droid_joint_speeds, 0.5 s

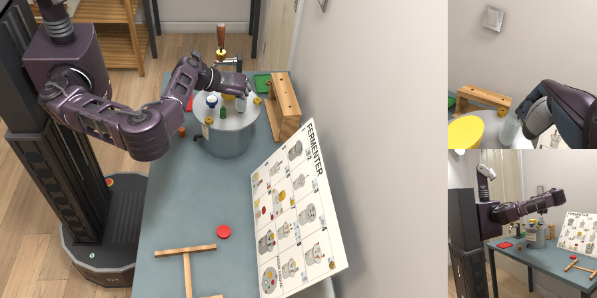R joints 109 42 -105 126 -140 64 -67, 524 -32 1012, 32 38 -87, 95 -12 30, 0, tips 18 37 67, 14 40 104, 5 36 63, -8 34 56, -18 32 50. Torso joints 585. Base. Camera 453 -858 1722, 2 65 -76, 100 -2 1

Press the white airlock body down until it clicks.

[-0.04, 0.00, -0.02, 0.01, -0.06, 0.00, 0.03, 1.00, 0.000, 0.000, 0.000, 0.000, 0.000, 0.000, 0.000, 0.000, 0.000, 0.000, 0.000, 0.000, 0.000, 0.000, 0.000, -0.001, 0.000, 0.000, 0.000]
